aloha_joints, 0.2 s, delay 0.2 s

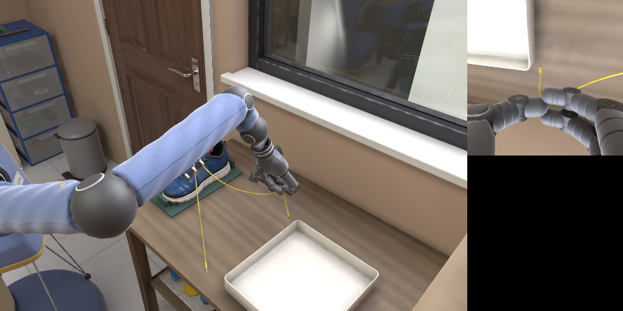R joints 130 51 -121 92 -73 8 20, 898 -468 144, 39 -5 -92, -28 95 -17, 0, tips 0 -8 157, 15 5 159, -15 5 159. Torso joints 399. Base. Camera 374 -1256 961, 33 74 -59, 91 -42 -2
[2.266, 0.882, -2.118, 1.598, -1.275, 0.134, 0.358, 0.00, 0.000, -0.008, 0.157, 0.015, 0.005, 0.159, -0.015, 0.005, 0.159, 0.399, 0.000, 0.000, 0.000]

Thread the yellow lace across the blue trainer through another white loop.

[2.289, 0.922, -2.059, 1.743, -1.301, 0.072, 0.729, 0.00, 0.000, -0.004, 0.154, 0.015, 0.001, 0.156, -0.015, 0.001, 0.157, 0.399, 0.000, 0.000, 0.000]
